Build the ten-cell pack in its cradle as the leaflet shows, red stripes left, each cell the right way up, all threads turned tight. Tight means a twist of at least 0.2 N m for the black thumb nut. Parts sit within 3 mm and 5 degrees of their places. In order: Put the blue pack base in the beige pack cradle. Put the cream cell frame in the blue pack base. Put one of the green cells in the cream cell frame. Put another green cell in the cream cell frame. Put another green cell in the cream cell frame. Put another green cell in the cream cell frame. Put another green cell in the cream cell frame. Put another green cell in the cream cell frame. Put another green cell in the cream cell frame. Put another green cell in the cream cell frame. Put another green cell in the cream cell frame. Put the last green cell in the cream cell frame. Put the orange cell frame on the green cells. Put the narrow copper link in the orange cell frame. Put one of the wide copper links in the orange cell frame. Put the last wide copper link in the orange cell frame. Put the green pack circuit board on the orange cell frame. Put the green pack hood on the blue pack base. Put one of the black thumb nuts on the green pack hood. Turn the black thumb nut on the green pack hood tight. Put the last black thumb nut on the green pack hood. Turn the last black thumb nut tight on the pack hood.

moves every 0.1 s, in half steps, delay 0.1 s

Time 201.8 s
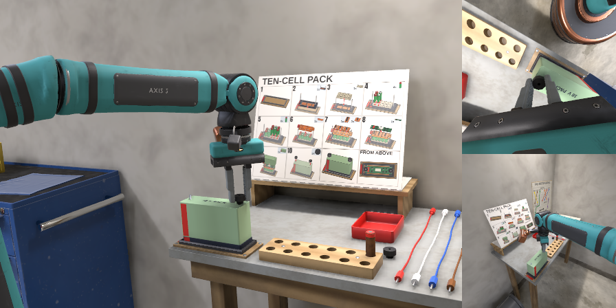C511 R501574502500600500400500501024

R497500499500644500500
R497500499500644500500
R497500499500644500500
R498500501500644500500
R498500501500644500500
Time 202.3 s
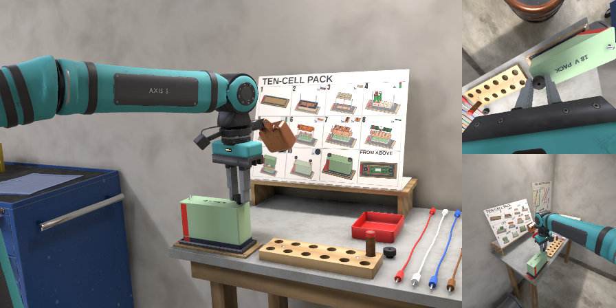C511 R501574502500600500437500578024

R498500501500642500500
R497500499500642500500
R497500499500642500500
R497500499500642500500
R498500501500644500500
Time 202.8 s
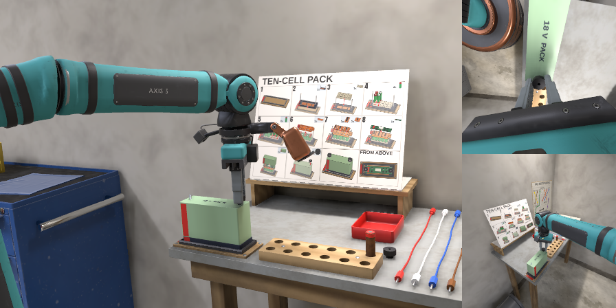C511 R501574502500600500537500593024

R498500501500644500500
R498500501500644500500
R498500501500642500500
R498500501500642500500
R498500501500642500500
